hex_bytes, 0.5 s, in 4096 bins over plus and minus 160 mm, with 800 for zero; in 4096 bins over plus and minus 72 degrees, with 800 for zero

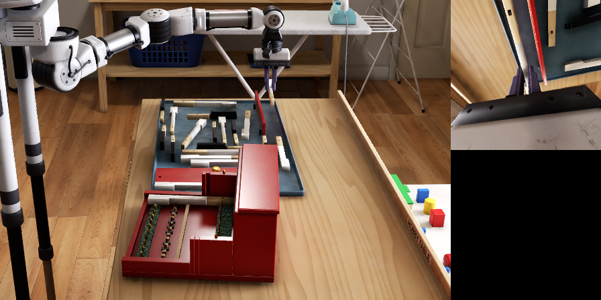R 155 745 2196, 0 100 0, -100 0 -1, 10. Base. Camera 843, 1 40 91, 100 -1 0

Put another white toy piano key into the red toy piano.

8008017F4800800800F147C47B1800
